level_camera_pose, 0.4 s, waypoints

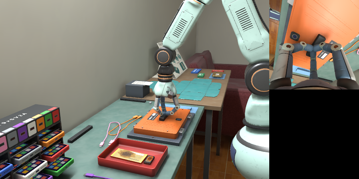R 116 395 1022, -1 100 0, -92 -1 39, 0, tips 0 -12 131, 6 1 132, -5 0 131. Base. Camera 445, -1 26 96, 100 3 0
R529599505499600500408499539000t500500500i500500500m500500500 B500500500

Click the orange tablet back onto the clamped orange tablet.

R529604506500600500408500539000t500501502i503504501m501502501
